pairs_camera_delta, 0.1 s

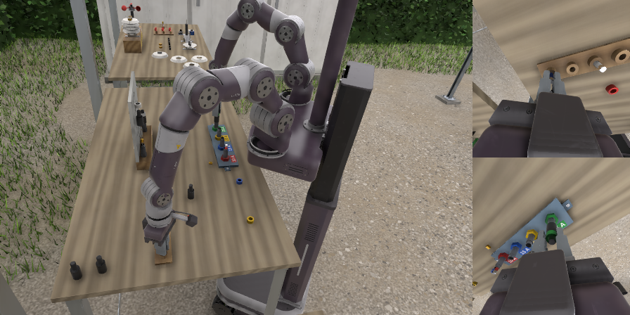R -92 -211 1476, -7 80 59, 28 -55 78, 23. L -215 265 923, -8 81 59, 26 -55 79, 9. Base. Camera 815, 8 -80 -59

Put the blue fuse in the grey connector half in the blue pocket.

R: position x=+0 y=+0 z=+1 rotation rx=-0.2 ry=-0.6 rz=+0.0 grip=+16 | L: position x=+2 y=-17 z=-10 grip=-8 | base forward=+0 left=+0 turn_left=+0.0
